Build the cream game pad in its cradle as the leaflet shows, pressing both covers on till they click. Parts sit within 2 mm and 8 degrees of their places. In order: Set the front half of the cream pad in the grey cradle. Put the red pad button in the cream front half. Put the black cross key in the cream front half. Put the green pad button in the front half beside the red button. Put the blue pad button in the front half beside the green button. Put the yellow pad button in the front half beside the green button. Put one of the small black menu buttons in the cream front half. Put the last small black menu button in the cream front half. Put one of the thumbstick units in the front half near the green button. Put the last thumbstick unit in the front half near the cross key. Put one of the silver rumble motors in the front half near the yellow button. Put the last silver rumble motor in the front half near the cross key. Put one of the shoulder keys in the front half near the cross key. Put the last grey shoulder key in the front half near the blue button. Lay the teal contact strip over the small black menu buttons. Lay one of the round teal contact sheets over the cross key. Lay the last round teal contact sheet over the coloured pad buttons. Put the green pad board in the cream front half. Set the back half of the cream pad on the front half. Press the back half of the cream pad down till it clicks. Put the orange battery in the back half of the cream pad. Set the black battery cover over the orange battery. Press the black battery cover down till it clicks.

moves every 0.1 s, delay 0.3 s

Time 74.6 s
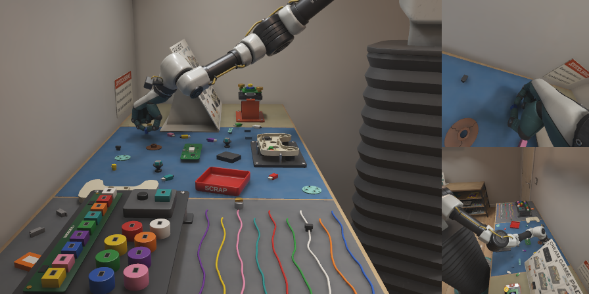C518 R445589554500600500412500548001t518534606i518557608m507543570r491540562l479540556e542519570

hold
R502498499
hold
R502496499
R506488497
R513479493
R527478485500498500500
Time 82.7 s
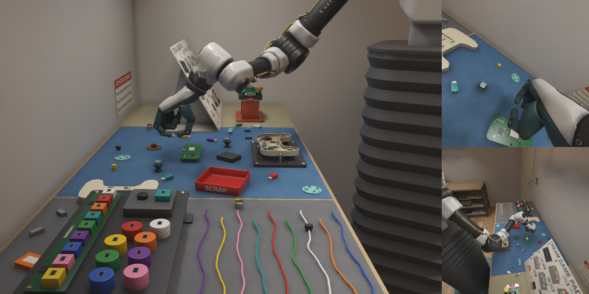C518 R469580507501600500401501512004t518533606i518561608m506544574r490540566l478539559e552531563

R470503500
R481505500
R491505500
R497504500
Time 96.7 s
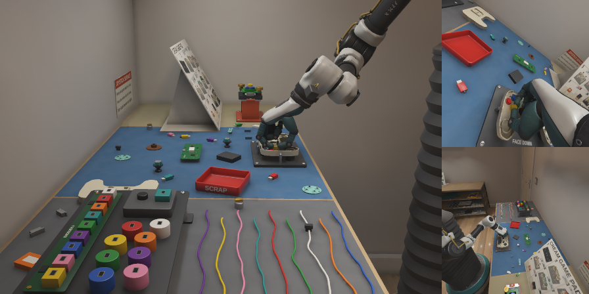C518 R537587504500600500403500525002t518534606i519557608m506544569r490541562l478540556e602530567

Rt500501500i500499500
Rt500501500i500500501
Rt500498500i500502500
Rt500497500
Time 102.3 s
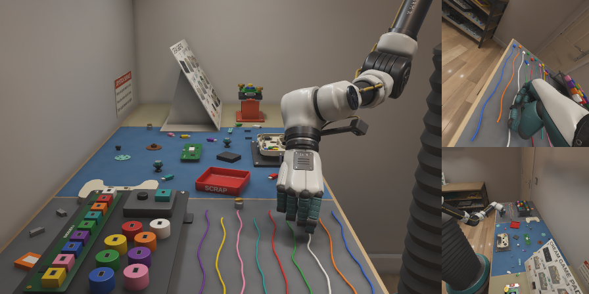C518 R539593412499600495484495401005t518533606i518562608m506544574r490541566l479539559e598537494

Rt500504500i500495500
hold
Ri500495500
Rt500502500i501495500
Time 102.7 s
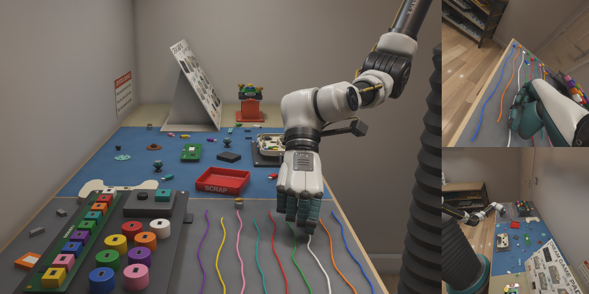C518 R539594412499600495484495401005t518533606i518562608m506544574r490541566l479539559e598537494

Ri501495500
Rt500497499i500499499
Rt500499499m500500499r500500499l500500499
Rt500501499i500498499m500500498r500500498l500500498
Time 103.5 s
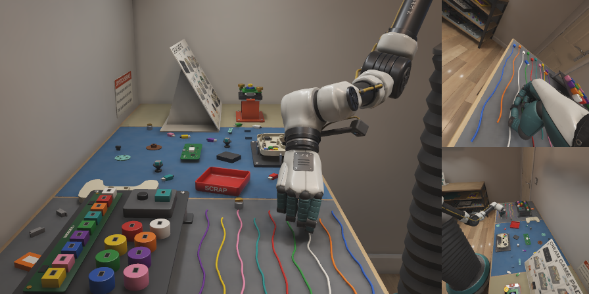C518 R539594412499600495484495401000t518535606i519555607m506544573r490541565l479539558e598537494

R501496500
R501495500t500502499
R501492500
R501489500i500498499
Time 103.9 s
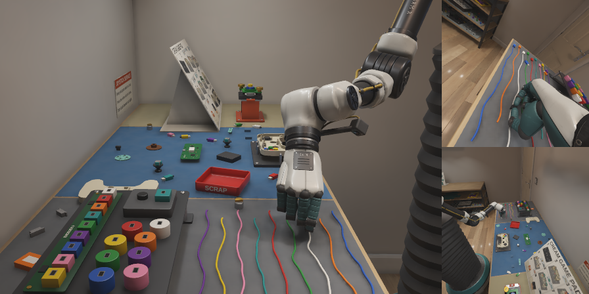C518 R539593412499600495484495401000t517535606i519555608m506544571r490541563l478539557e598537494

R502488501
R502488501
R501491501
R501493500
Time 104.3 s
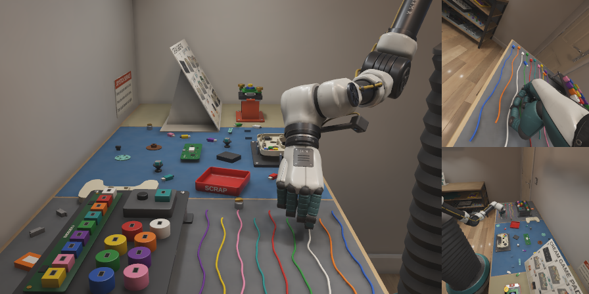C518 R539592412499600495484495401000t517535606i519555608m506544571r490540563l478539556e598537494

R501495500
hold
hold
hold
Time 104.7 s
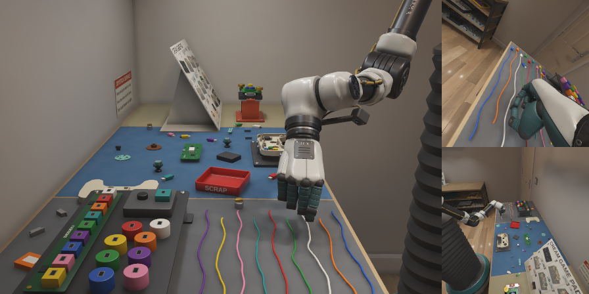C518 R539588412499600495484495401000t517535606i519555608m506544571r490540563l478539556e598538495

R501489506500499500500
R500480514500496500500
R498478529500491501500
R497484544500485501500
R497491555501480501500
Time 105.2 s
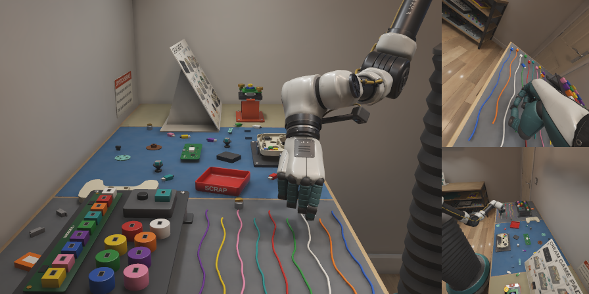C518 R539587413499600495485495401000t517535606i519555608m506544571r490540563l478539556e598538495

R497495557501476501500
R497497557501473501500
R497498557501471501500
R497498557501470502500
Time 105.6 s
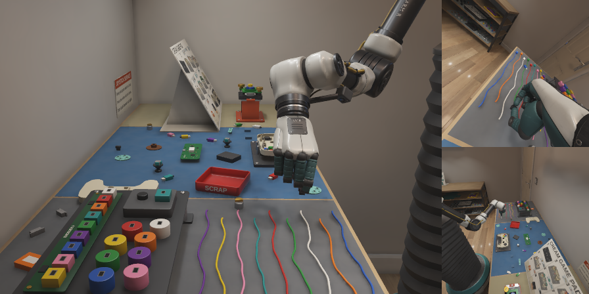C518 R538581424498600495498495400000t517535606i519555608m506544571r490540563l478539556e592538510

R496498558501468502500
R496498557502467502500
R496498558502467501500
R497498557503467501500
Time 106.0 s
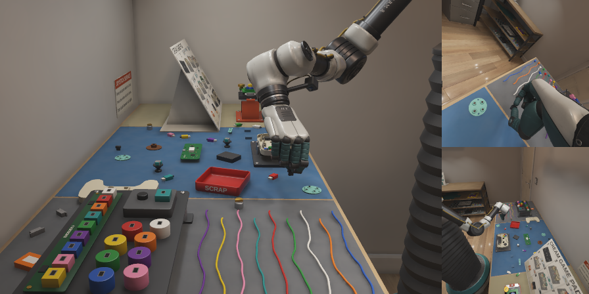C518 R537580449497600496538497408000t517535606i519555608m506544571r490540563l478539556e581532530

R496498557503468501500
R496498557503468502500
R496498558503470502500
R497498557503472502500
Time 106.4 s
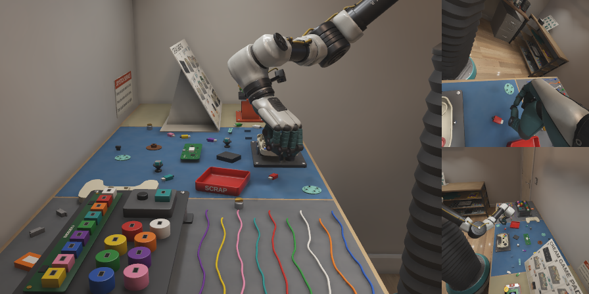C518 R535580468496600496570500428000t517535606i519555608m506544571r490540563l478539556e574522541

R497498557503474501500
R497499553503478501500
R497500549503482501500
R498501539502487501500
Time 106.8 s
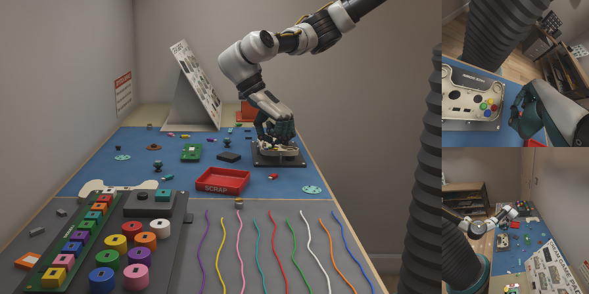C518 R534580493494600498594505467000t517535606i519555608m506544571r490540563l478539556e571515549

R498502530502491501500
R499503518
R501504509501498500500
R501503503
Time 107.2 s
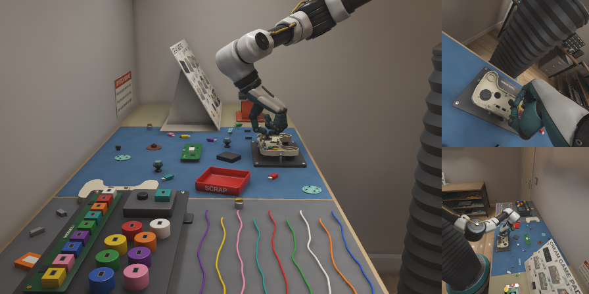C518 R532581512493600499599507492000t517535606i519555608m506544571r490540563l478539556e569506558

hold
hold
hold
hold
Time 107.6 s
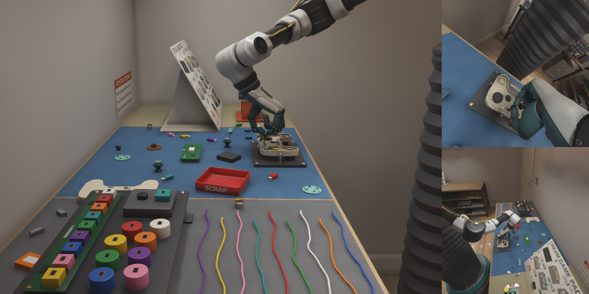C518 R532583517493600500600507496000t517535606i519555608m506544571r490540563l478539556e569505560

hold
R501499499
R501499498
hold
R501498499
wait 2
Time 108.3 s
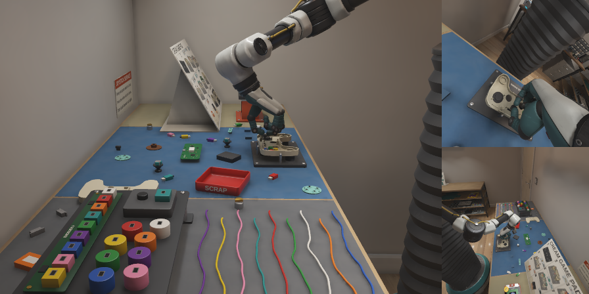C518 R532583517493600500600507496000t517535606i519555608m506544571r490540563l478539556e569506559

R501503500500501500500
R502507500
R502507499
R501503499
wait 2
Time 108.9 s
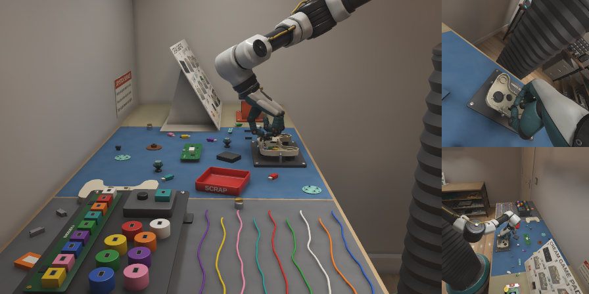C518 R532584517493600500600507495000t517535606i519555608m506544571r490540563l478539556e570507558

hold
R501499500
R501501500
R500501500
hold
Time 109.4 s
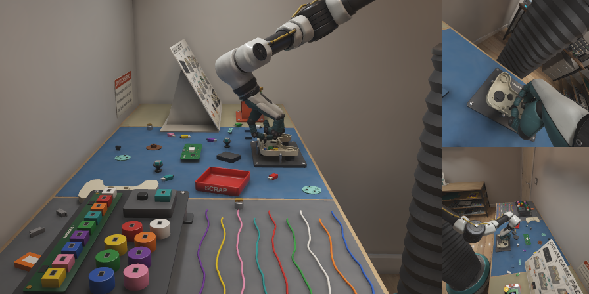C518 R532586517493600500600507496000t517535606i519555608m506544571r490540563l478539556e571509558

hold
R501499500
R501500500
R502501499
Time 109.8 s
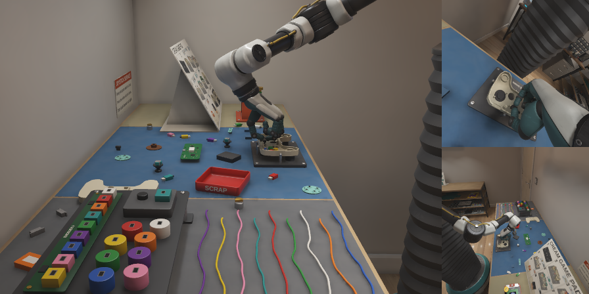C518 R532586517493600500600507495000t517535606i519555608m506544571r490540563l478539556e571510557

hold
hold
hold
hold
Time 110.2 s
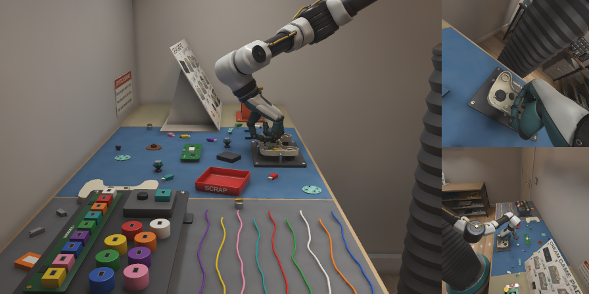C518 R532587517493600500600507496000t517535606i519554608m506544571r490540563l478539556e571510557

Rt500501500i500499500
Rt500501500i500501500
Rt500498500i500502500
Rt500496500i500503500
hold
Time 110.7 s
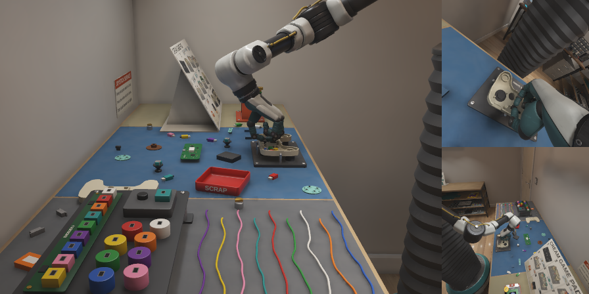C518 R532587517493600500600507496000t517535607i519554608m506544571r490540563l478539556e571510557

Ri499503500
hold
Ri499503501
R501499499
Rt500498501i499503501
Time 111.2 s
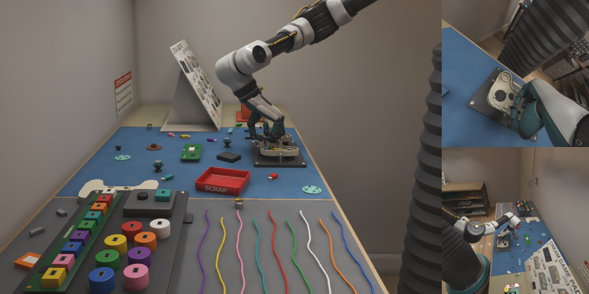C518 R532587517493600500600507496002t517533606i519556607m506544571r490540563l478539556e571510557

hold
R501498498t500498502i499503501
R497490497t500498502
R490482495500502500500
R476479490500510503500t500501500i499503501
R465484487500520506500t500503499i500501500m500500502r500500502l500500502
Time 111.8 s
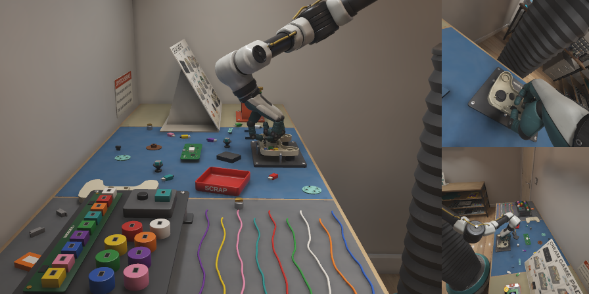C518 R532587518493600500600507496003t517532606i518557607m506544571r490540563l478539556e571510557

R461491486499527509500
R464496488498530510500m500500502r500500502
R467497490496532510500m500500502r500500502l501500501
R470498492495532510500l501500501
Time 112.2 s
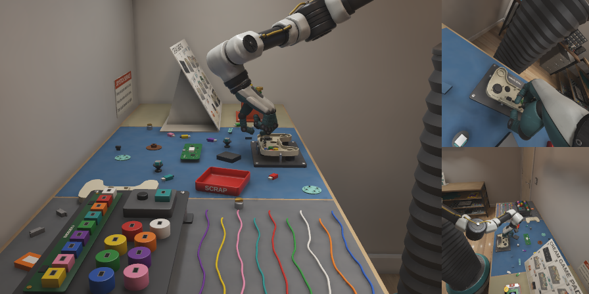C518 R523581514490599501598510484005t517532607i518560609m506544571r490540563l478539557e568508554

R471498494494531510500
R472499496494531510500
R472498498493531510500
R473499499492530511500
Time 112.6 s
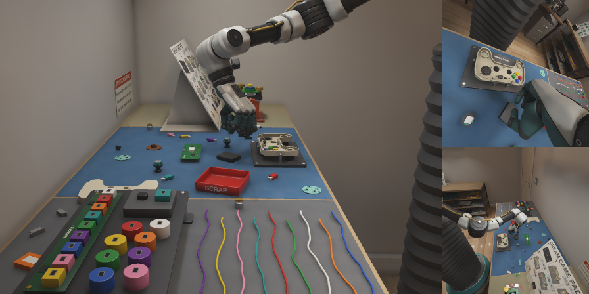C518 R509580510479598504581520445003t517534606i518560608m506543574r490540566l479539559e566506553

R473498500490530511500
R472499502489530511500
R471499504488529510500
R469499506488529510500
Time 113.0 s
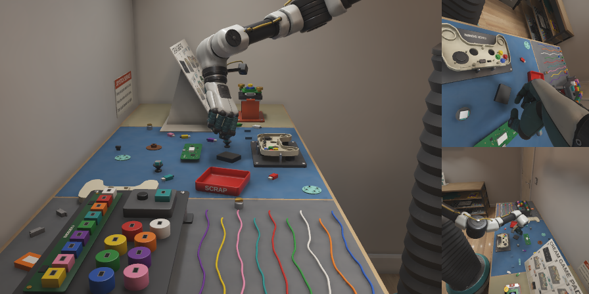C518 R499580510470595506554522419003t517534606i518560608m506543574r490540566l479539559e566501557

R467499507487528510500
R465501508487527510500
R467502508489522508500
R472505506492516506500
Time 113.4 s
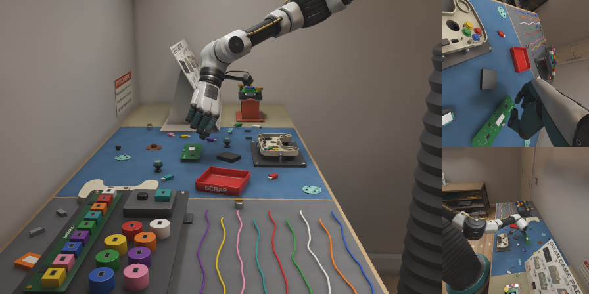C518 R487580511460591507516514402003t517534606i518560608m506543574r490540566l479539559e567499561

R480506504495508504500
R490506501
R497504500
R501502499
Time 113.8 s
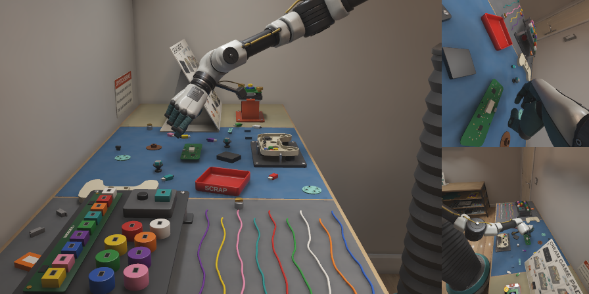C518 R473581514452588507482498402003t517534606i518560608m506543574r490540566l479539559e568506556

hold
hold
hold
hold
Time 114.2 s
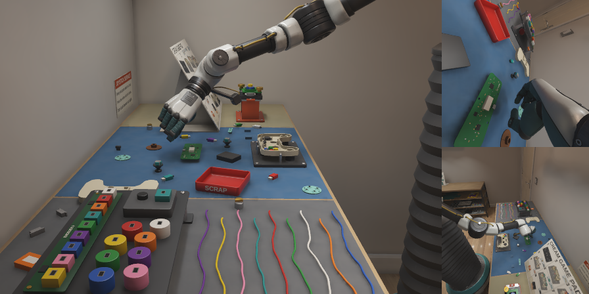C518 R468584515451587506478494403003t517534606i518560608m506543574r490540566l479539559e568509551

hold
R503497499
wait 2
R503497500
hold
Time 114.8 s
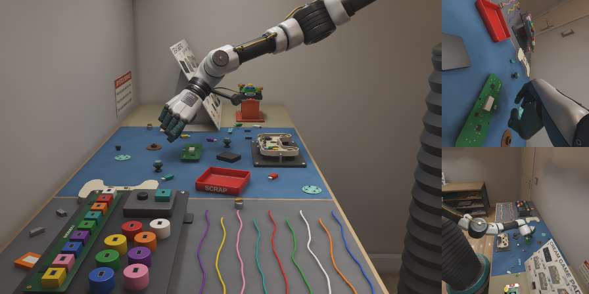C518 R468584515451587506478495403003t517534606i518560608m506543574r490540566l479539559e568510551

hold
hold
B502494500
B505483500
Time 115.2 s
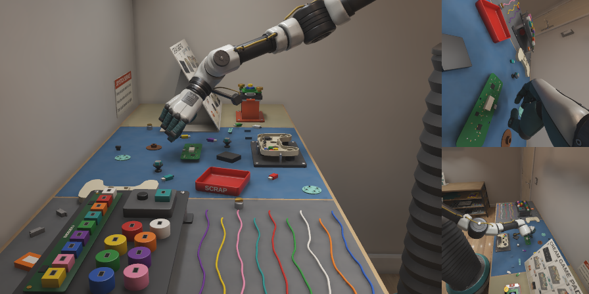C518 R469584515451587506478495403003t517534606i518560608m506543574r490540566l479539559e568509551

B510471500
B513461500
B516453501
B516449501
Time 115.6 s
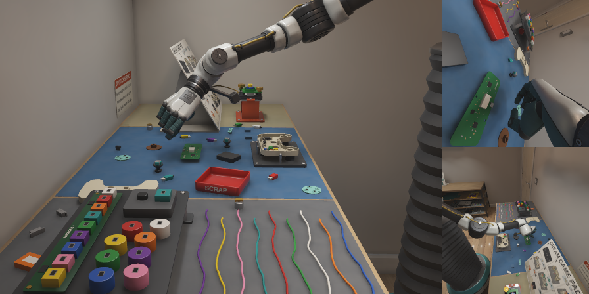C518 R466583516450586506478495403003t517534606i518560608m506543574r490540566l479539559e565509552

B517449501
B515453500
B513459500
B510468500
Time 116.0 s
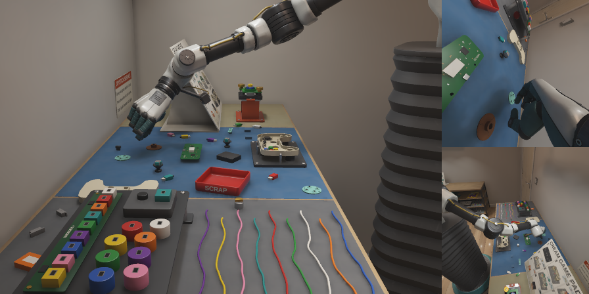C518 R444585520451587506478495403003t517534606i518560608m506543574r490540566l479539559e546510555

B507480500
hold
hold
hold
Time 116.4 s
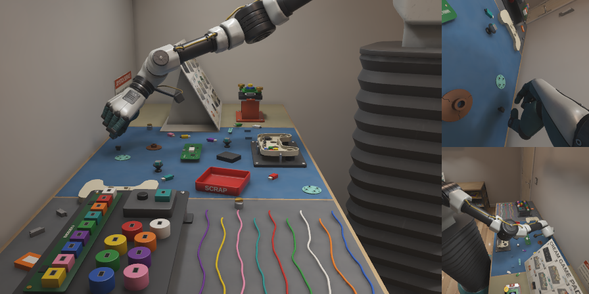C518 R428585524451587506478495403003t517534606i518560608m506543574r490540566l479539559e529509561

hold
R501499501
R499500500
R500499499
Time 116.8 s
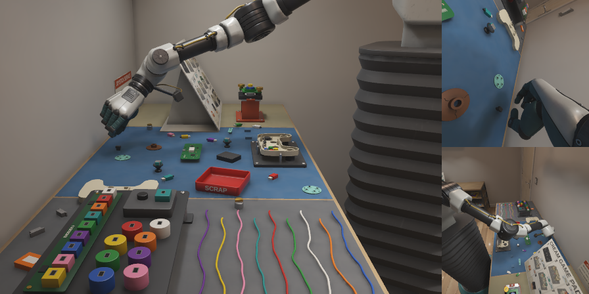C518 R428583524450586506478495402003t517534606i518560608m506543574r490540566l479539559e527509562

hold
hold
hold
hold
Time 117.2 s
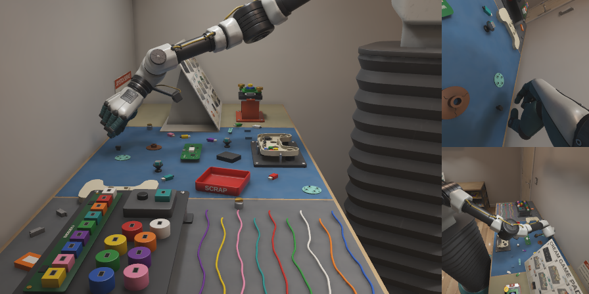C518 R427584524451587506478495403003t517534606i518560608m506543574r490540566l479539559e527509561

R502504501
R501510502t500499500i500501499
R501512502
R501508501
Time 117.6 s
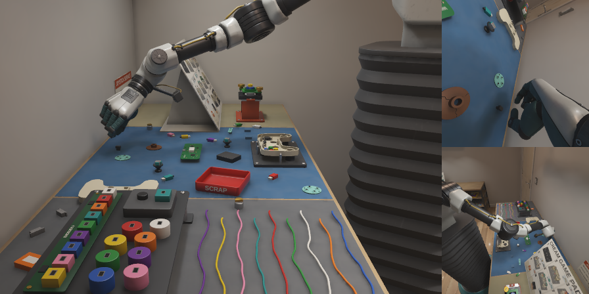C518 R428584524450587506478495403003t517534606i518560608m506543574r490540566l479539559e527509561

R503504500
R503500499
hold
hold
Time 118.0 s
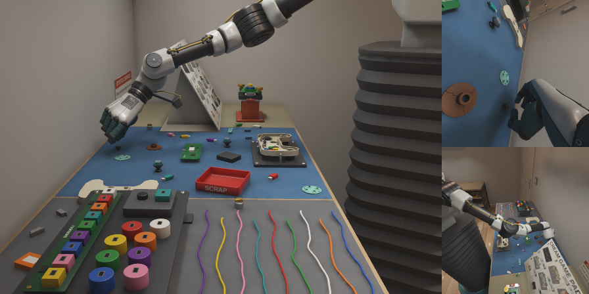C518 R427589525451587506478494403005t517533606i518561607m506544574r490540566l479539559e526511556

hold
R505502499501499501500
R506506498501498501500
R506507498
R504503498
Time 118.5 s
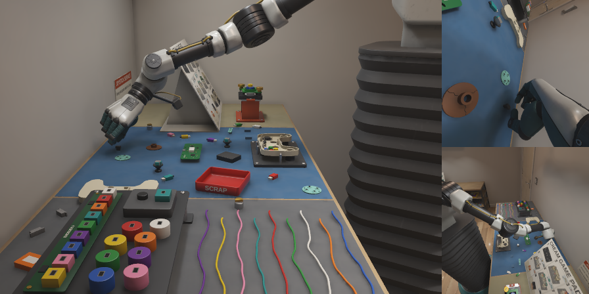C518 R427589525450587506478495403005t517533606i518561607m506544574r490540566l479539559e526512555

R503501499
R503500500
hold
hold
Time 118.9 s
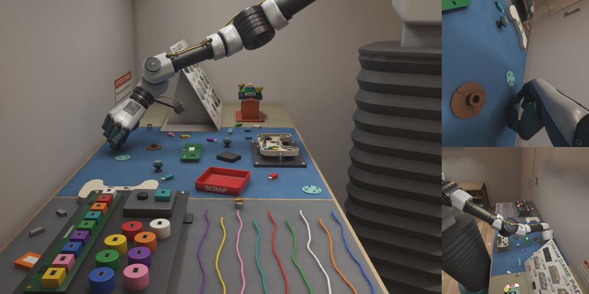C518 R428592525450586506480495402005t517533606i518561607m506544574r490540566l479539559e526513553

hold
Rt500505500i500495500
hold
hold
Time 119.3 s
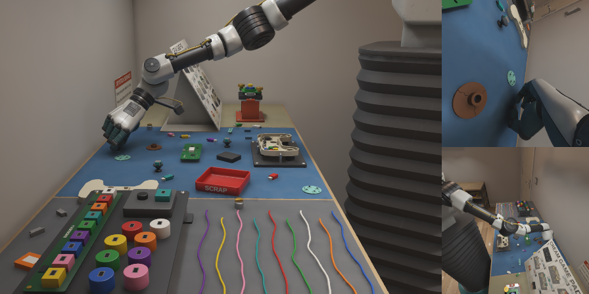C518 R428593525450586506480495402005t517533606i518561607m506544574r490540566l479539559e526513552

Ri500495500
Rt500498499i500499499r500500499
Rm500500498r500500498l500500499
Rt501500499i501498499r500500497l500500498
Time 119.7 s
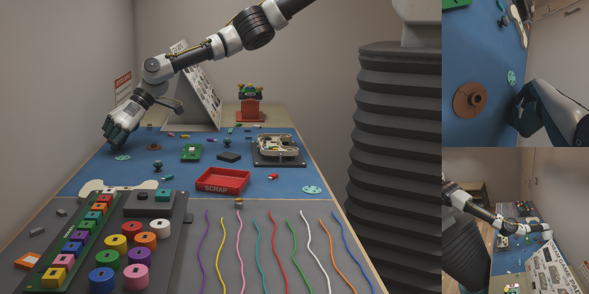C518 R428593525450586506480495402000t517537607i518558608m506544574r490540566l479539559e526513552

R503496499i500498500m500500497
R503495499
Rl500500499
R502494499
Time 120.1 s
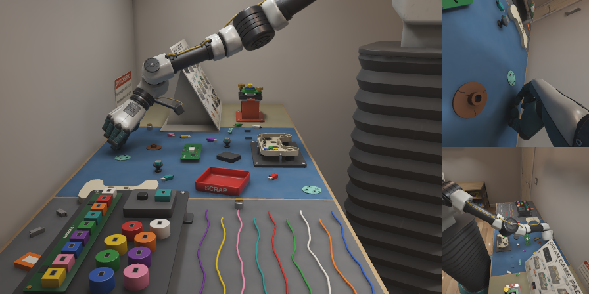C518 R428593525450586506480495402000t517535606i519556607m506544572r490540564l479539558e526513552

R502493499
R503487499t500501500
R504479498t500501500i500499500r500501499
R508473488t500504500i501496500m500500504r500500503l500500503
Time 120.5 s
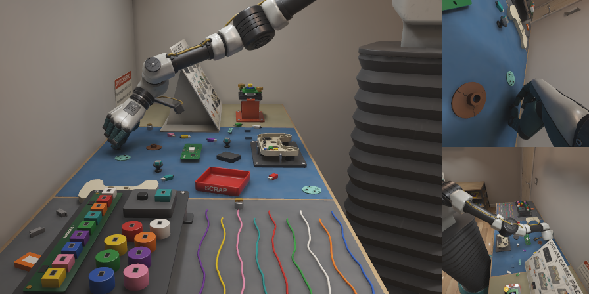C518 R428592525450586506480495402000t518536606i519555608m506544571r490540563l478539557e526513553

R514471473
R522476458t499504500i500497500
R527484449t500504500
R532494449t500504500
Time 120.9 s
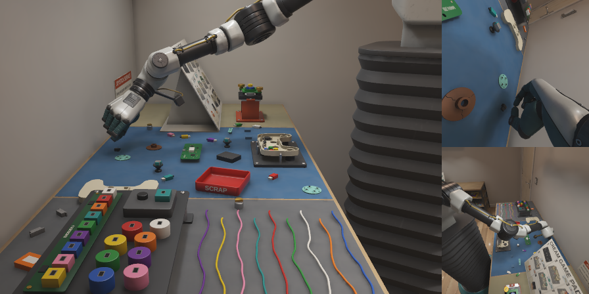C518 R429585522450586506480495402000t518538606i519553608m506543573r490540564l478539558e527511560

R523498466t500500499i500498499m500500499r500500499l501500499
R512498485t500500499i500497498m500500498r500500498l501500498
Ri501497498m500500497
Rr500500498l500500498
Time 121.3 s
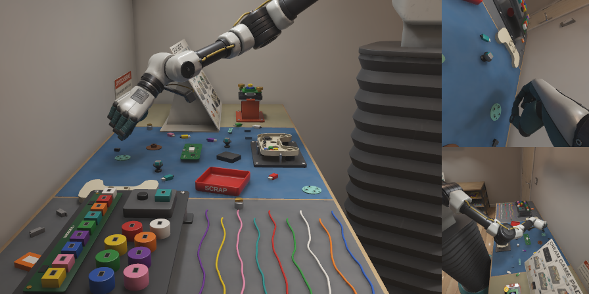C518 R438581506450586506480495402000t517541607i519552608m506543574r490540566l478539560e532514565

R501498500m500500498
R502498499t500500502i499501503
Rt501493510i496514514m500500501
Rt500471518i495536518m500500502r500500501l500500501
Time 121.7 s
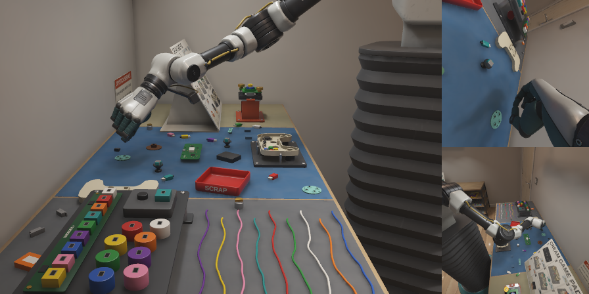C518 R440581502450586506480495402000t517540606i519551608m506544572r490540564l479539558e533516564

Rt497457515i495544512r500500502l500500502
Rt499458506i498537501m500500502
Rt499475499i501519497m500500502r500500502l500500502
Rt500489498i502509498
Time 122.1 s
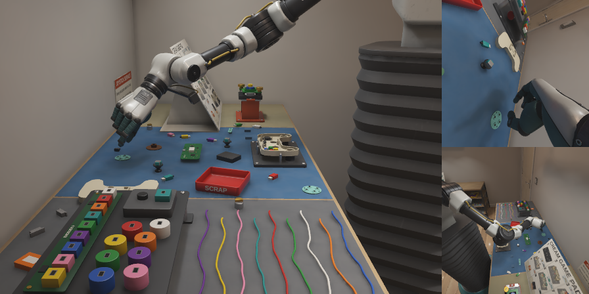C518 R441581502450586506480495402023t518522621i515577625m506543572r490540564l479539557e533516564

Rt499496499
hold
Rt500502501i500498501
R506496495t500512502i500488502
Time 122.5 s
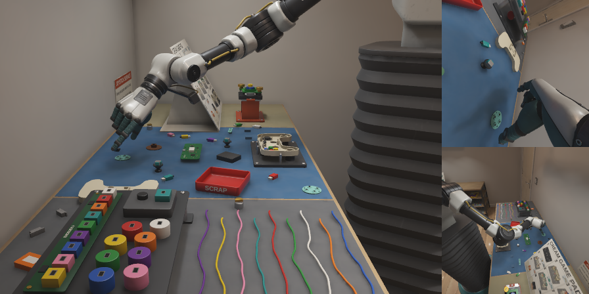C518 R441581502450586506480495402071t516489623i515605624m506543574r490540566l478539560e533516564

R513494489t500512501
R522492480t500513501i500486501
R530492473i500489500
R536491467i500490500
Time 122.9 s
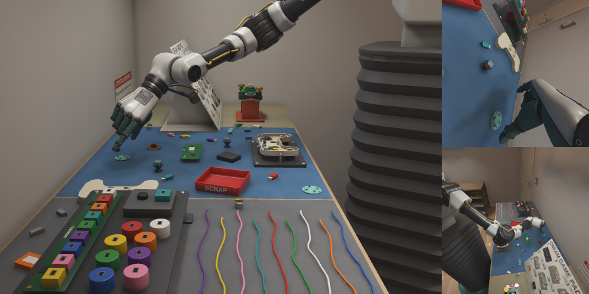C518 R441580501450586506480495402062t515493624i515598626m506543574r490540566l478539560e533516564

R538492465t500502498i500490500
R537492466t500507499i500490500
R534493468t500509500i500489500
R530493473t500511500i500488500
